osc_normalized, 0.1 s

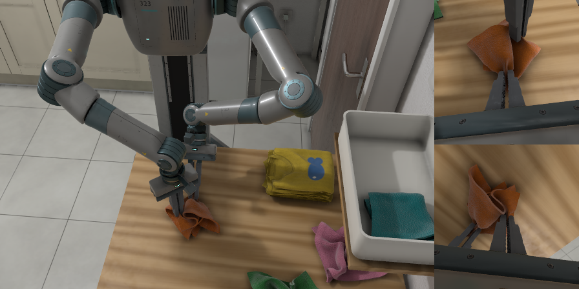R 628 54 59, 0 1 -100, 52 -86 -1, 4. L 547 95 29, 63 -5 -78, -7 -100 0, 7. Base. Camera 1388 198 1184, -68 -2 -74, -2 100 -1

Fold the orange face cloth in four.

[0.000, 0.000, 0.000, 0.000, 0.000, 0.000, 0.99, 0.000, 0.000, 0.000, 0.000, 0.000, 0.000, 0.92, 0.000, 0.000, 0.000]
